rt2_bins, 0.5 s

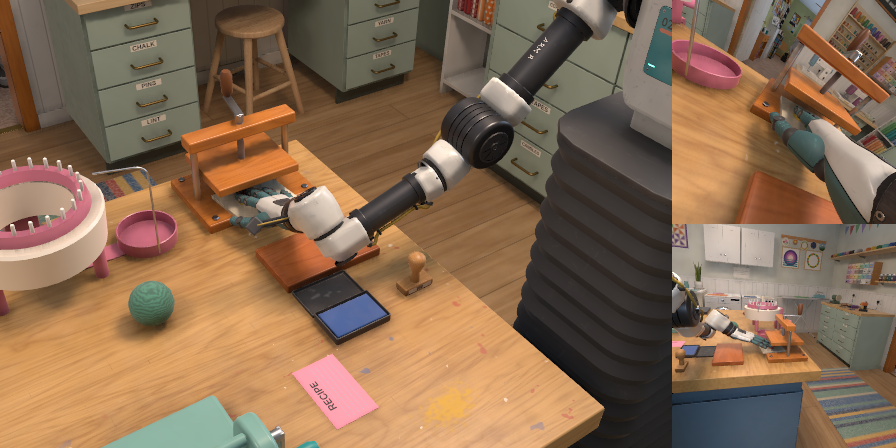R 534 -431 -9, 6 -25 -97, -11 -97 24, 49, tips 68 87 86, 34 146 94, 6 157 97, -23 148 93, -49 124 82. Camera 1086 591 946, -45 -64 -62, -83 56 2

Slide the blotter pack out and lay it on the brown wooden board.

0 127 131 119 136 127 129 126 128 128 128 128 129 127 127 128 129 128 128 128 128 128 128
